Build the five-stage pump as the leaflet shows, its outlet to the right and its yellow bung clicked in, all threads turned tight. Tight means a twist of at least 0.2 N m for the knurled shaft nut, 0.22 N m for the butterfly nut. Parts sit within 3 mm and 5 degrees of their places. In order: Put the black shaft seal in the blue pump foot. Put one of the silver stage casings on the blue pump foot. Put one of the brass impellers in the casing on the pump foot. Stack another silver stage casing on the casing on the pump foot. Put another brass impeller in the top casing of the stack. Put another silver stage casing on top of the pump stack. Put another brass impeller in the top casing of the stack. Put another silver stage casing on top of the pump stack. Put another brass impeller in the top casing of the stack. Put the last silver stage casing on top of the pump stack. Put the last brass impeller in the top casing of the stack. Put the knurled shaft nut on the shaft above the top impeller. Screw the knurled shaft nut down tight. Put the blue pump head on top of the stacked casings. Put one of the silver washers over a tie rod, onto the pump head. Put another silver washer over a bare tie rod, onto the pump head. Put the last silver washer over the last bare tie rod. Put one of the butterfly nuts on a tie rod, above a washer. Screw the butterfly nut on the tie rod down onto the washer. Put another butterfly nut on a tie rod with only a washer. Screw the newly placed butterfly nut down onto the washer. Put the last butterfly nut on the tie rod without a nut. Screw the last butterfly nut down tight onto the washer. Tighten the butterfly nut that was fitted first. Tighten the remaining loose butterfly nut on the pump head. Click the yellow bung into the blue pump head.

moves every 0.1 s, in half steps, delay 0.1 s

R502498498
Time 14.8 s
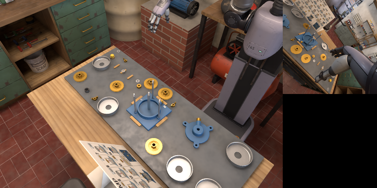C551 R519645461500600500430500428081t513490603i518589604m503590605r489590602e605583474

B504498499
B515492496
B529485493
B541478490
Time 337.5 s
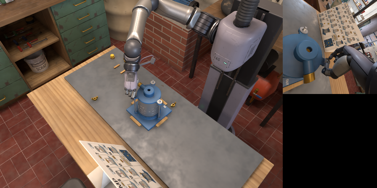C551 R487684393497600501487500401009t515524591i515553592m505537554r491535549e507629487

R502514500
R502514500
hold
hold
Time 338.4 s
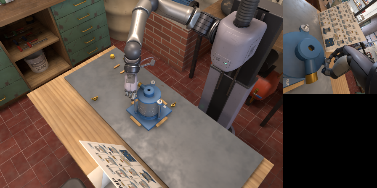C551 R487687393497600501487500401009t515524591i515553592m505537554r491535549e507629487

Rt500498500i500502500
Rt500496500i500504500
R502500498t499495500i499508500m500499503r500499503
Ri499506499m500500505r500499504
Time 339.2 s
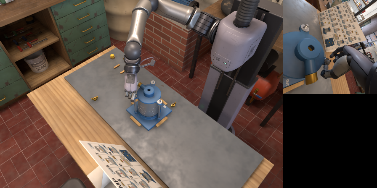C551 R487687393497600501486500401018t514518591i514561592m505537560r492534554e507629487

Rm500500501r500500501
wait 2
R504474500
R504450500
R504432500
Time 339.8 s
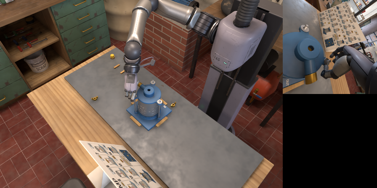C551 R487686393497600501487500401018t514518591i514561591m505537562r492534555e507629487

R502430500
R502448498
hold
hold
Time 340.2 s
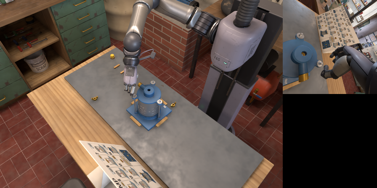C551 R487676393497600501486500401018t514518591i514561591m505537562r492534555e508626487

hold
hold
hold
B500497500
B500487500
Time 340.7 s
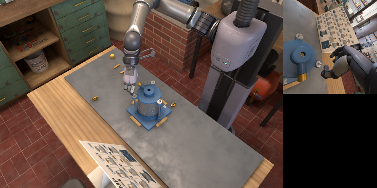C551 R487675393497600501487500401018t514518591i514561591m505537562r492534555e508626487

B500474500
R498500506 B500460499
B500449499
R498500506500500500500 B500441499
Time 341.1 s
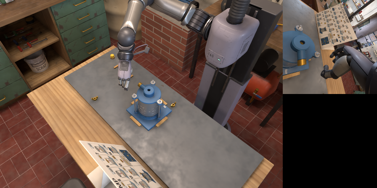C551 R479675402497600501486500401018t514518591i514561591m505537562r492534555e502626495

B500437499
B499436499
B499439499
B500445499
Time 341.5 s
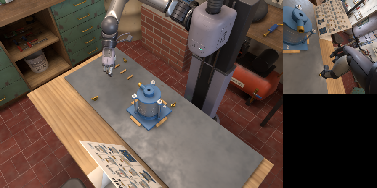C551 R458675425497600501486500401018t514518591i514561591m505537562r492534555e481626519

B500454499
B500466499
B500480500
hold
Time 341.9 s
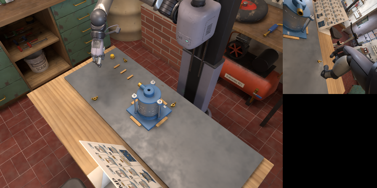C551 R448675437497600501486500401018t514518591i514561591m505537562r492534555e470625530

hold
hold
hold
hold
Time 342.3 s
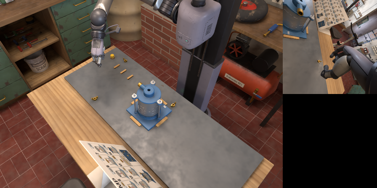C551 R449675436497600501486501401018t514518591i514561591m505537562r492534555e470625530

hold
hold
hold
Ri500501501
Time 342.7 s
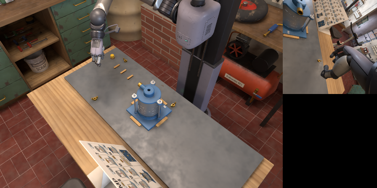C551 R448675436497600501486501401018t514518591i514561591m505537562r492534555e470625530

Rt500497505i500505507m499500507
Rt500488512i501515513m499506524
Rt500478512i503523511m499528538
Rt501476507i504522505m501549534
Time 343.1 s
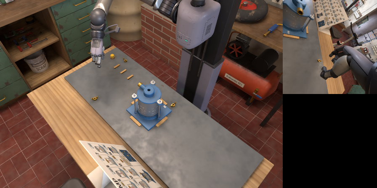C551 R448675436497600501486501401032t514511600i514572602m504538578r492534555e470625530

Rt499484502i504510501m501545519
Ri504504500m501527504
Rt499497499m500512499
hold
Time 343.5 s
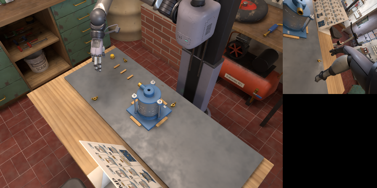C551 R448675436497600501486501401081t513491604i520588605m505587605r492534555e470625530

hold
R494518490500492500500t500503501i500498500m500497500
R484538480500484500500t500515501i500490500m500488500
R472566466500472498500t499516501i500489500m500487500
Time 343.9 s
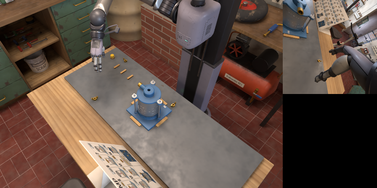C551 R448676436497600501488500401081t513491604i520585606m505588605r492534555e470626530

R462586454500462498500t499513500i500492499m500487500
R456600446500456498500t500511500i500491500m500488501
R454606444498454498500t500514500i500488500m500488500
R454606444498454498500t500513500i500489500m500488500
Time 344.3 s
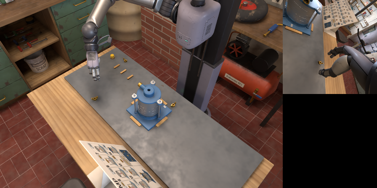C551 R442690429498600501508501400050t513509605i520572606m505571605r492534555e466632521

R456602446498456498500t500505500i500489500
R462588454498462498500t500503500i500494500
R472572464498468500500t500499500i500499500m501500500
R482544476t500505499i500498499m500497499r500500499
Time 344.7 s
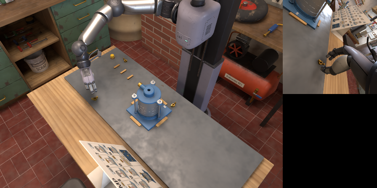C551 R434707420500600500532500405030t513518605i520560606m505561605r492534555e465648501

R492522488t500502500m500497500r500500501
Rt500503500i500497500m500499500r500500499
Rt501505499i500496500m500498500r500500498
R502498500500500500500t500499500i500500501m500500501r500501500
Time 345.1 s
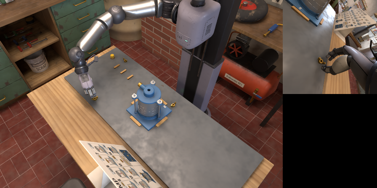C551 R433710418500600500536500407025t513521604i520558605m505559605r492534555e465651497

Rt500498500i500501500r500500501
hold
hold
Rm500500499
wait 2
R508512494
R512526490500498502500
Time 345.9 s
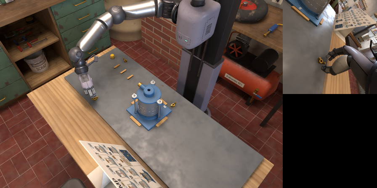C551 R433710418500600500536500407026t513520604i520558605m505559605r492534555e466651496

R514536488
R512536490
R510534494502500500500
R506530496
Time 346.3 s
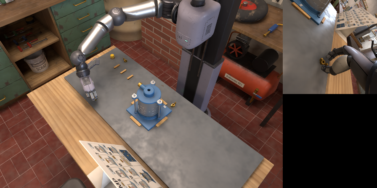C551 R434714417500600500537500407026t513520604i520558605m505559605r492534555e466653495

R504522498
hold
hold
hold
